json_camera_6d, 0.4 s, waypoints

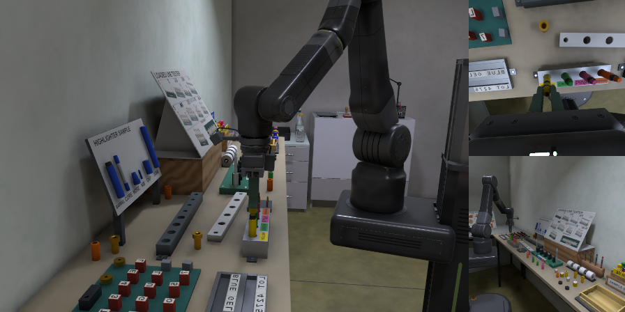R 44 104 895, 0 97 23, 12 -23 97, 13. Base. Camera 437, 0 -97 -23
{"arm": {"position": [0.044, 0.104, 0.895], "rotation": [-0.992, -0.034, 0.120, 0.124, -0.231, 0.965], "gripper": 0.013}, "base": [0.000, 0.000, 0.000]}

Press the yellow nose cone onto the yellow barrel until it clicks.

{"arm": {"position": [0.044, 0.129, 0.902], "rotation": [-0.992, -0.035, 0.119, 0.124, -0.229, 0.966], "gripper": 0.000}, "base": [0.000, 0.000, 0.000]}
